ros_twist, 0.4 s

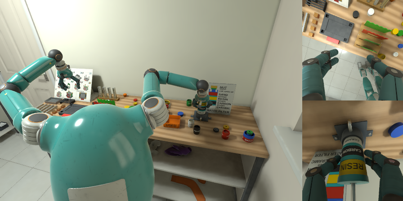R 373 -616 103, 43 -27 -86, 52 85 -1, 55, tips 0 -37 146, 12 35 146, -12 36 147. L 546 244 283, 25 -5 -97, -16 -99 1, 70, tips 0 44 145, 12 -43 146, -12 -43 146. Base. Camera -528 -148 708, 87 -11 -49, -16 -99 -6

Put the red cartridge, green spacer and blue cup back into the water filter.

right_twist: {linear: {x: -0.047, y: 0.030, z: 0.093}, angular: {x: 0.00, y: 0.00, z: 0.00}}
right_gripper: {position: 0.074}
right_thumb: {thumb_x: 0.000, thumb_y: -0.016, thumb_z: 0.000}
right_index: {index_x: 0.000, index_y: 0.021, index_z: 0.000}
right_middle: {middle_x: 0.000, middle_y: 0.017, middle_z: 0.000}
left_twist: {linear: {x: 0.000, y: 0.000, z: 0.000}, angular: {x: 0.00, y: 0.00, z: 0.00}}
left_gripper: {position: 0.070}
left_thumb: {thumb_x: 0.000, thumb_y: 0.000, thumb_z: 0.000}
left_index: {index_x: 0.000, index_y: 0.000, index_z: 0.000}
left_middle: {middle_x: 0.000, middle_y: 0.000, middle_z: 0.000}
cmd_vel: {linear: {x: 0.000, y: 0.000}, angular: {z: 0.000}}
